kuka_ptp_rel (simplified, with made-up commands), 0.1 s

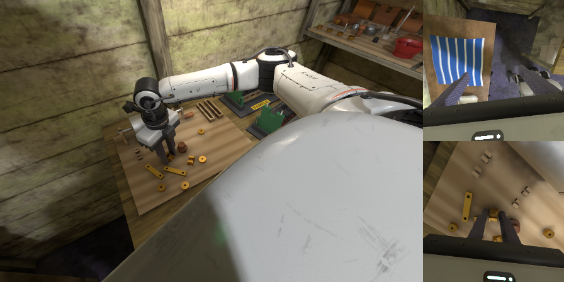R joints 74 42 -87 96 -103 84 40, 475 -204 25, 1 0 -100, 25 -97 0, 32. L joints -34 129 37 86 121 -89 18, 466 398 295, 0 0 -100, 0 -100 0, 128. Torso joints 384. Base. Head -46 50. Camera 123 -55 529, 45 -46 -77, -72 -70 0

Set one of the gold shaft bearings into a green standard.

R: PTP_REL {A1 -0.05, A2 0.00, A3 0.09, A4 -0.21, A5 0.23, A6 -0.02, A7 -0.25}
R: GRIP(9.9)
